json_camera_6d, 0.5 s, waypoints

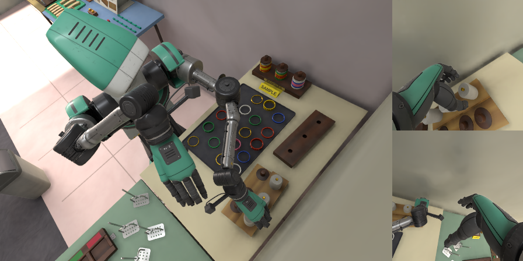R -12 108 546, 20 49 85, 43 73 -53, 96, tips 15 -12 123, 21 106 124, 4 106 125, -13 107 122, -28 104 102. L 193 305 798, 20 49 85, -70 -54 47, 67, tips 15 -6 125, 21 -88 126, 4 -87 125, -12 -88 122, -28 -89 109. Base. Camera 985, -20 -49 -85
{"right": {"position": [-0.012, 0.108, 0.546], "rotation": [0.881, -0.469, 0.069, 0.431, 0.732, -0.527], "gripper": 0.096, "thumb": [0.015, -0.012, 0.123], "index": [0.021, 0.106, 0.124], "middle": [0.004, 0.106, 0.125], "ring": [-0.013, 0.107, 0.122], "little": [-0.028, 0.104, 0.102]}, "left": {"position": [0.193, 0.305, 0.798], "rotation": [-0.689, 0.685, -0.235, -0.697, -0.539, 0.474], "gripper": 0.067, "thumb": [0.015, -0.006, 0.125], "index": [0.021, -0.088, 0.126], "middle": [0.004, -0.087, 0.125], "ring": [-0.012, -0.088, 0.122], "little": [-0.028, -0.089, 0.109]}, "base": [0.000, 0.000, 0.000]}

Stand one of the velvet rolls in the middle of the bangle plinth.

{"right": {"position": [-0.012, 0.108, 0.545], "rotation": [0.878, -0.474, 0.071, 0.438, 0.732, -0.522], "gripper": 0.096, "thumb": [0.015, -0.012, 0.123], "index": [0.021, 0.106, 0.124], "middle": [0.004, 0.106, 0.125], "ring": [-0.013, 0.107, 0.122], "little": [-0.028, 0.104, 0.102]}, "left": {"position": [0.200, 0.325, 0.831], "rotation": [-0.688, 0.685, -0.238, -0.698, -0.535, 0.476], "gripper": 0.051, "thumb": [0.015, -0.013, 0.125], "index": [0.021, -0.079, 0.126], "middle": [0.004, -0.078, 0.125], "ring": [-0.012, -0.078, 0.122], "little": [-0.027, -0.082, 0.109]}, "base": [0.000, 0.000, 0.000]}
